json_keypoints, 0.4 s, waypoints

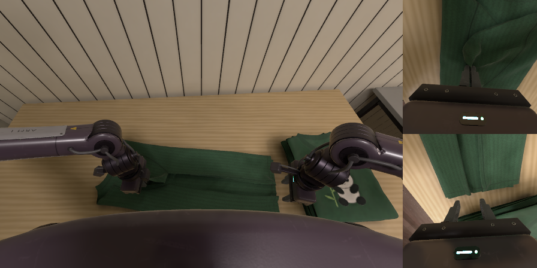R 259 -280 113, 0 0 -100, 98 -20 0, 47. L 298 212 63, 0 0 -100, 100 -1 0, 2. Base. Head 0 58. Camera 123 -1 685, 53 0 -85, 0 -100 0
{"right": {"points": [258.4, -280.7, 233.2, 226.0, -273.8, 113.2, 291.5, -287.1, 113.3]}, "left": {"points": [298.3, 212.3, 183.4, 309.0, 211.9, 63.3, 286.6, 212.2, 63.4]}, "base": [0.0, 0.0, 0.000], "head": [-0.003, 1.012]}

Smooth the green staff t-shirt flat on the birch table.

{"right": {"points": [258.3, -280.0, 232.9, 225.9, -273.2, 112.9, 291.3, -286.5, 113.0]}, "left": {"points": [297.4, 220.3, 191.0, 306.7, 219.3, 71.0, 286.8, 220.6, 71.1]}, "base": [-0.3, 0.0, 0.000], "head": [-0.005, 1.011]}
